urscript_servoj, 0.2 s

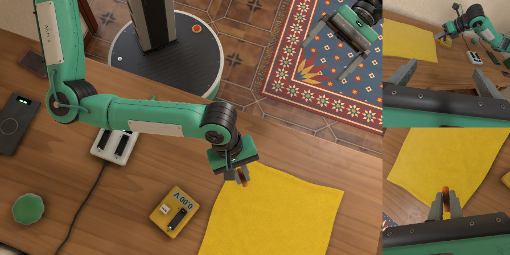R joints 59 19 -59 86 -142 80 64, 739 -52 114, 52 14 -84, -11 -97 -23, 13. L joints 23 47 -10 111 -77 63 -26, 578 231 242, 35 -88 -32, -86 -44 27, 110. Torso joints 592. Camera 814 -227 954, -28 13 -95, 41 91 0
servoj([1.0312, 0.3331, -1.0264, 1.5029, -2.4797, 1.3914, 1.1087]) # right
rq_move(225) # right
servoj([0.3994, 0.8198, -0.1755, 1.9427, -1.3486, 1.0964, -0.4576]) # left
rq_move(0) # left
set_torso([0.592])

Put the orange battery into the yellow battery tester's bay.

servoj([1.0160, 0.3675, -0.9753, 1.4871, -2.5182, 1.4987, 1.3116]) # right
rq_move(238) # right
